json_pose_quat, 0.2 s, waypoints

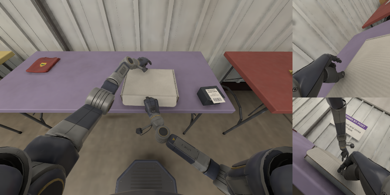R 490 5 66, 74 22 -63, 61 18 77, 0, tips 8 51 121, 18 48 125, 6 44 70, -10 40 64, -22 39 58. L 795 -4 89, 33 -23 -92, -75 53 -40, 9, tips 16 -48 123, 21 -100 126, 6 -43 68, -10 -40 60, -21 -39 54. Base. Camera 107 -1 607, 61 0 -79, 0 -100 0
{"right": {"position": [0.490, 0.005, 0.066], "rotation": [0.254, 0.541, 0.724, 0.343], "gripper": 0.000, "thumb": [0.008, 0.051, 0.121], "index": [0.018, 0.048, 0.125], "middle": [0.006, 0.044, 0.070], "ring": [-0.010, 0.040, 0.064], "little": [-0.022, 0.039, 0.058]}, "left": {"position": [0.795, -0.004, 0.089], "rotation": [0.096, -0.452, 0.868, -0.182], "gripper": 0.009, "thumb": [0.016, -0.048, 0.123], "index": [0.021, -0.100, 0.126], "middle": [0.006, -0.043, 0.068], "ring": [-0.010, -0.040, 0.060], "little": [-0.021, -0.039, 0.054]}, "base": [0.000, 0.000, 0.000]}

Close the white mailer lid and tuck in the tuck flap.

{"right": {"position": [0.488, 0.005, 0.063], "rotation": [0.253, 0.542, 0.725, 0.342], "thumb": [0.015, 0.050, 0.122], "index": [0.018, 0.043, 0.123], "middle": [0.007, 0.044, 0.070], "ring": [-0.010, 0.040, 0.062], "little": [-0.021, 0.039, 0.057]}, "left": {"position": [0.797, -0.003, 0.095], "gripper": 0.012, "thumb": [0.013, -0.044, 0.123], "little": [-0.020, -0.039, 0.055]}}
